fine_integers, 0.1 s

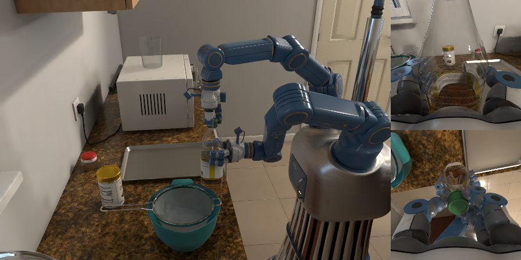R 542 89 277, 0 0 -100, -24 -97 0, 18, tips 0 -22 114, 17 19 116, -25 18 115. L 540 88 157, 100 0 8, 0 -100 -1, 69, tips 0 46 116, 16 -46 117, -14 -46 117. Camera 656 1132 770, -5 -89 -45, -100 7 -2
54217,8941,27656,31159,-3840,10,1824,0,-2232,11384,1712,1890,11600,-2542,1814,11500,54010,8799,15660,-21292,52,-22973,6919,0,4599,11562,1627,-4582,11681,-1411,-4577,11691

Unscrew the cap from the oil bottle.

54125,8970,27850,31254,3434,-7,209,0,-784,10527,1243,723,10980,-1167,732,10901,54101,8825,15421,-21399,140,-22949,5418,0,2518,11076,1522,-2823,11414,-1706,-2807,11411
